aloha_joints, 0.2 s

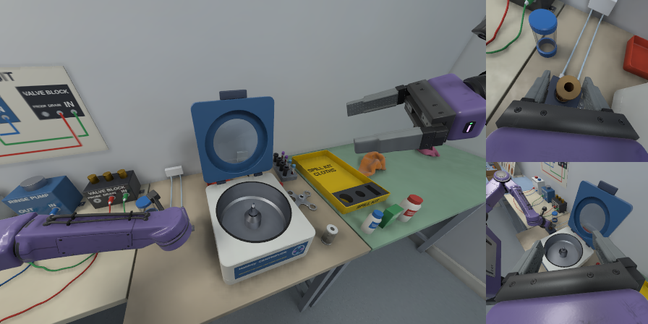R joints 163 79 65 109 -11 -79 163, 403 -220 443, 40 82 -41, 91 -31 28, 94. L joints 115 52 61 132 15 111 78, 496 232 76, 64 38 -67, 52 -86 0, 62. Torso joints 671. Base. Camera 138 -4 554, 82 -3 -57, -4 -100 0
[2.016, 0.902, 1.061, 2.311, 0.257, 1.930, 1.359, 0.66, 2.841, 1.387, 1.127, 1.908, -0.185, -1.383, 2.842, 1.00, 0.671, 0.000, 0.000, 0.000]

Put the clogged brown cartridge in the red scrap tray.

[2.015, 0.902, 1.062, 2.311, 0.257, 1.930, 1.359, 0.28, 2.841, 1.387, 1.127, 1.908, -0.184, -1.383, 2.841, 1.00, 0.671, 0.000, 0.000, 0.000]
